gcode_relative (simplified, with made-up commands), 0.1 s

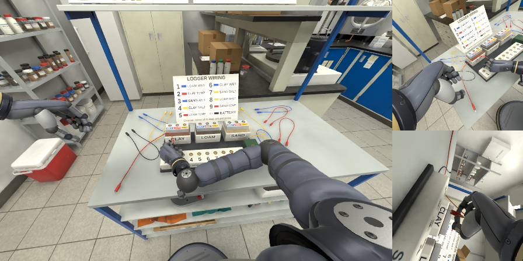R 535 -61 104, 84 -45 -30, 50 86 9, 0, tips 18 36 106, 19 56 107, 6 45 63, -10 43 56, -22 42 51. L 500 201 303, -17 -30 -94, -87 50 0, 26, tips 15 -26 124, 21 -67 125, 4 -67 125, -12 -68 122, -28 -70 109. Base. Head -19 43. Camera 129 -27 569, 69 -24 -68, -33 -94 0

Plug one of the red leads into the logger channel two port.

T1 G91 G1 X0.0 Y0.0 Z-1.9 A0.0 B-0.9 C-0.1 S0.0
